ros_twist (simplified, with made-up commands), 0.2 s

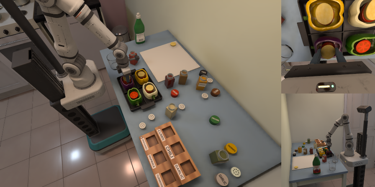R 327 -163 86, 0 0 -100, -3 -100 0, 46. Base. Camera 195 -772 787, 19 53 -83, 90 -43 -7

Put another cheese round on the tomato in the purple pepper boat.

twist: {linear: {x: -0.003, y: 0.000, z: -0.047}, angular: {x: 0.00, y: 0.00, z: 0.00}}
gripper: {position: 0.046}
cmd_vel: {linear: {x: 0.000, y: 0.000}, angular: {z: 0.00}}
